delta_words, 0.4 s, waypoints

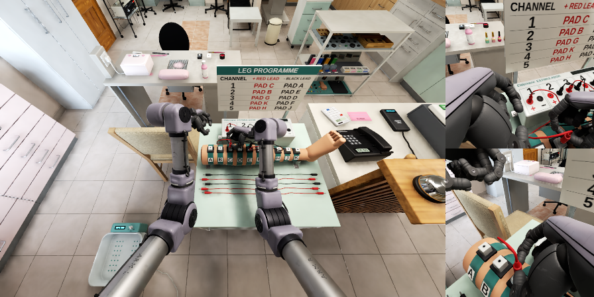R 36 599 363, -51 79 -34, -44 10 89, 0, tips 15 36 108, 22 56 110, 5 46 62, -12 43 56, -28 41 51. L -56 510 389, 58 80 -17, -5 -17 -98, 9, tips 16 -30 109, 22 -63 109, 5 -44 74, -11 -40 66, -27 -38 60. Base. Head 0 60. Camera 1579, 0 87 50, 100 0 0

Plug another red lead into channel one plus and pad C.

R left 1 down 5 near 2 tipaway 0 open 1t504519489i499481487m500500500r500500500l500500500 L right 0 tipaway 0 close 1t500500500i500500500m500500500r500500500l500500500 B500500500 E501500
